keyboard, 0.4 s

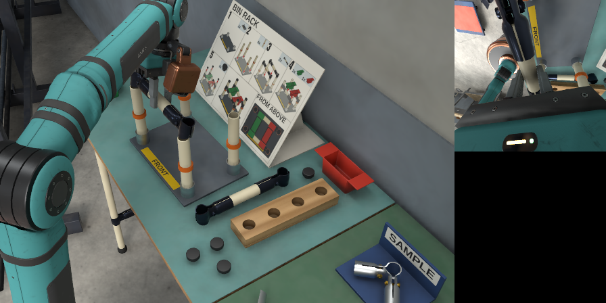R -163 777 989, -11 95 -30, 79 26 55, 27. Camera 1798, 0 69 72, 100 0 0

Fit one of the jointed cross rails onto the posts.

> a7 f3 s4 i2 l3 x27
